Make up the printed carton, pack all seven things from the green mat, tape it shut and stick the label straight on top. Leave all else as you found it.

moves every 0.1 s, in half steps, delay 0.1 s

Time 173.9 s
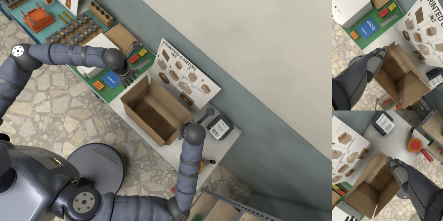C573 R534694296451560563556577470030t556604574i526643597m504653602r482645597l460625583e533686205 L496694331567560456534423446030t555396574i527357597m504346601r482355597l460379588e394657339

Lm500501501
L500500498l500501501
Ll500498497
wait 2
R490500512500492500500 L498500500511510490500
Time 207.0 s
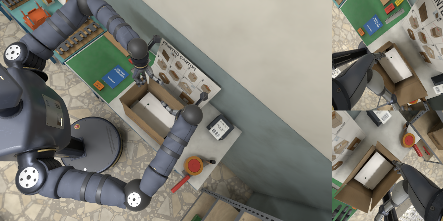C573 R526693300442566548552575460096t515465608i525633609m502621622r484615619l470624585e495660222 L508693336557566451551424459096t515535607i524381618m500379622r482383617l482467580e439652403

R499494494546480496500i496467517m502473503r504481503 L506492517448502491500i497520508r506518504l490444529
R501492492566470495500t500509506i498481505m500489500r501491500l501490509e484554428 L508492529425498486500t500490506i499512502m501510500r501511501
R501492490574466494500t500506504i499490501m500488500r500488500l500489509e480562430 L506498540411490486500t500488506i500510500m500511500r500512500
R498492488572468494500t500505503i500489500m500488500r500488500l500489508 L501504548406482491500t500489506i500511499m500506500r500511500e407598558
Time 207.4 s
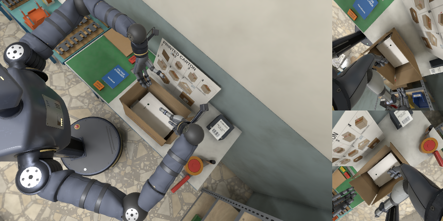C573 R526691299434547559558581500096t515477617i521597625m504593625r488594621l472612597e493667212 L510690340562535430545411495096t515522617i521403626m504405625r487403622l472412610e430663412

R498492488568470492500t500505503i500488500m500488500r500488500l500489507 L496510555409474497500i500505500m500506501r500505500
R498494488563472491500i500489500m500489500r500489500l501490505 L490518560413466502500t500493503i500505500r500503500
R496496488559474490500i500489500m500495500r500495500l501491504 L484526561418460508500t500489502
R496496488557474490500t500504502i500490500m500496500r500496500l500492503 L481528565423456513500t500486502m500501500
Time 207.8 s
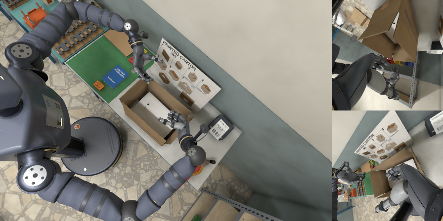C573 R525689296423522560557565551083t515483621i521584626m504578625r487578622l472598606e489681203 L509691352578488438537430561084t515511623i521412625m504412626r487411622l472411609e410683422

R494498489557474488500t500512504i500495500l500498501 L477530566430454518500t500486500
R492498487558474484500t500513503i500497500l500492502 L475534568435454523500t500497500i500502500m500501499
R490496485560474479500t500510502l500490502 L475536568441452528500t500490501i500507500m500504499
R489498481559474477500t500508500 L474538570446450532500t500497500i500501500m500501500
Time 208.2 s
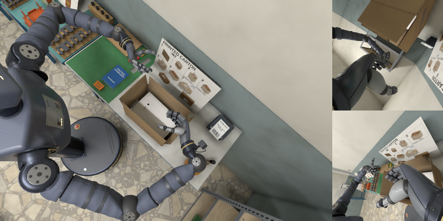C573 R523687293413507549549529582066t515495624i521576626m504575625r488576622l472589608e488693205 L505698369596480479516476596069t515498624i521415625m504414625r487412622l472411609e389695424

R487498478559476472500t500512500l500494500e498548545 L472542575450448535500t500489500i500503500m500502500
R482498474559478463500t500511500l500495500e498542543 L471548581453446539500t500500499i500496500m500498500
R480498471557482458500t500511500l500496500 L470552585458444544500m500498500
R477500467554488450500t500512500l500497500 L468558591463444552500i500496500
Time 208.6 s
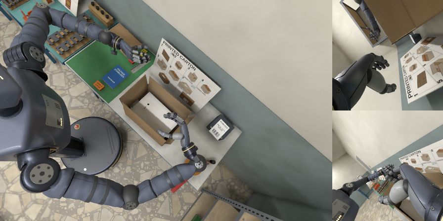C573 R519687287407512536532472591052t515509625i521575626m504575625r488576622l472579609e487705215 L498710390595514527471514595062t515491624i521415625m504414625r487412622l472411609e370697423

R476500461548496441500t500504500i500497500m500499500 L469560593469446555500
R474502459543502431500t500511499i500493499m500496499 L472564591476448556500
R473502455536508424500t500502500i500499500m500499500e482506456 L476566588484454555500
R475504455531512421500t500502500i500503500m500501500e474504443 L479566582489464554500
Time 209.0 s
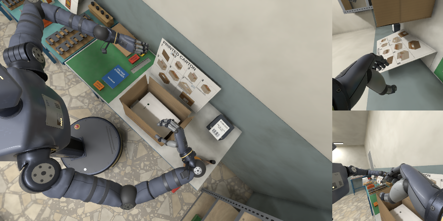C573 R514688278422543545507434575038t515519624i521571625m504573625r488576622l472578609e484708210 L491726412565556552433509573065t515493624i521413625m504413625r487412622l472411609e368689425

R475506455526512415500e472504441 L486568573489474554500
R475506455522510410500e467502440 L493570566487482554500
R480506456515504407500e467490436 L502568554479490549500
R484508456509498408500e469484440 L510560541467496541500
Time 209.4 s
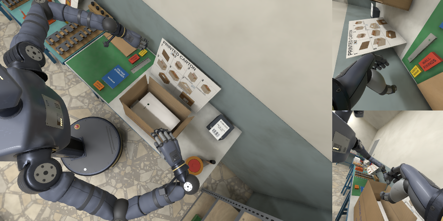C573 R511691269467574559464432564042t515518624i521575625m504575625r488576622l472578609e476708196 L488742427529580552423487563065t515493624i521413625m504413625r487412622l472411609e379693425

R488510455503490409500e473484449 L516550530460498532500
R490510455497484408500 L519540524453498527500
R492510455489476409500 L519532520452496521500
R496512454482470414500e481474464 L517526518456494516500
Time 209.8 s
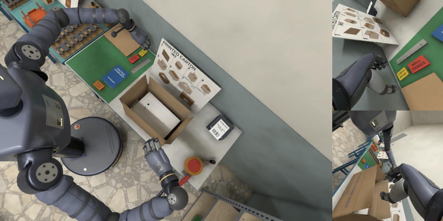C573 R510693259517580557422475558042t515518624i521575625m504575625r488576622l472578609e471704186 L491752431510597521425493566065t515493624i521413625m504413625r487412622l472411609e394701421

R500514456476464417500e477458455 L512520514463494513500
R501514453468460420500e475450451 L510514511471496510500
R501514451463458424500e471440450 L505522507483496506500
R501514453457456427500e467444454 L503544504
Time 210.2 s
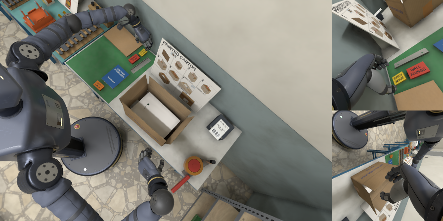C573 R512696248549572549413539530042t515518624i521575625m504575625r488576622l472578609e464694175 L493757432502600499423502564065t515493624i521413625m504413625r487412622l472411609e405704418

R503514453454454432500e466456462 L500554500
R505514453449456437500 L498550500
R506512459452462446500 L500536502
R504510469462470461500 L500520500500500500500
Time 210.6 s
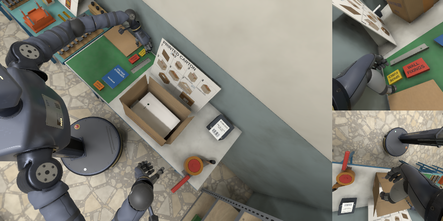C573 R514699238567560544440579483042t515518624i521575625m504575625r488576622l472578609e457685168 L493767433501600499423502563065t515493624i521413625m504413625r487412622l472411609e408707415

R501506480477482477500 L500508500
R501502492490494489500
L500500500
hold
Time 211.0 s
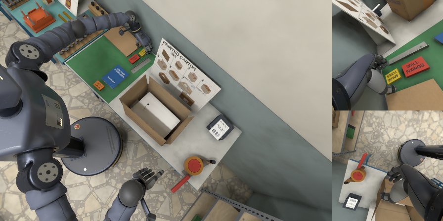C573 R514700235570557543452582470042t515518624i521575625m504575625r488576622l472578609e453682165 L493768432501600499423502563065t515493624i521413625m504413625r487412622l472411609e408708415

hold
L500520498t500490500i500509500m500508500r500508500l500507500
L497540496t500487500i500513500m500512500r500512500l500510500
L500538498t500488500i500512500m500512500r500512500l500510499
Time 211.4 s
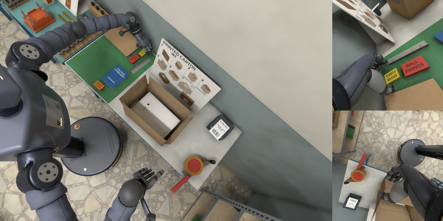C573 R514700235570557543451582470042t515518624i521575625m504575625r488576622l472578609e454683165 L493772432501600499423502563055t515488624i521418625m504418625r487417622l472416610e409708414

L502522500t500490500i500512500m500512500r500512500l500510499
L500508500t500491500i500510500m500511500r500511500l500511500
Lt500492500i500505500m500505500r500505500l500506500
Lt500500499i500501500m500499500r500505500l500505500
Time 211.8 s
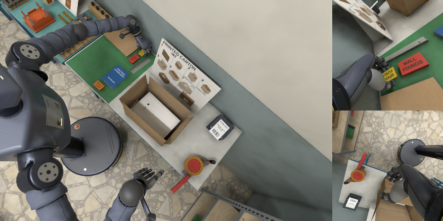C573 R514700235570557543451582470042t515518624i521575625m504575625r488576622l472578609e454683165 L493776432501600499423502563032t515478625i521431626m504431626r487431622l472430609e410710412

L500502500500502500500t500494498i500503499m500500499r500501500l500503500
L500502500t500488497i500506498m500502499r500502499
Lt500486497i500507498m500503499r500502499
Lt500486497i500507498m500504499l500502500
Li500508498r500501500
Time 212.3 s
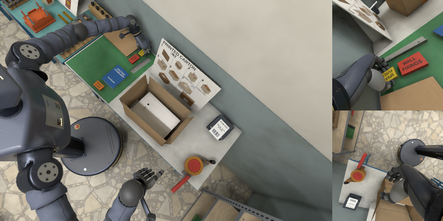C573 R514700235570557543451582470042t515518624i521575625m504575625r488576622l472578609e454683165 L493776432501600499423502564030t516477624i521432625m504431625r487432622l472434609e410710412

hold
Lr501502500
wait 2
L500478500
L500454498
L497436490
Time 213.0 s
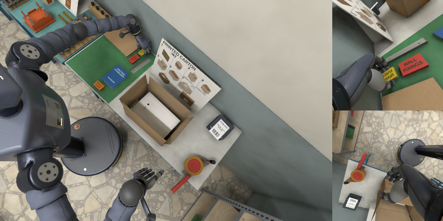C573 R514700235570557543451582470042t515518624i521575625m504575625r488576622l472578609e454683165 L493771432501600499423502564030t516477624i521432625m504432625r488432622l472435609e409709414

L493424479
L485416452
L477414426
L473414409
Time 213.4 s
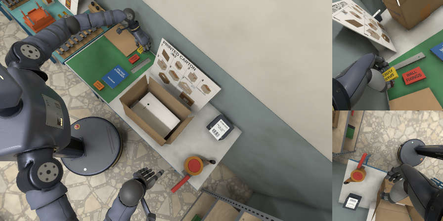C573 R514700235570557543451582470042t515518624i521575625m504575625r488576622l472578609e454683165 L491756424501600499423501564030t516477624i521432625m504432625r488432622l472435609e401706418

L472412401
L474414399498502500500
L474414399
L474412399498502500500
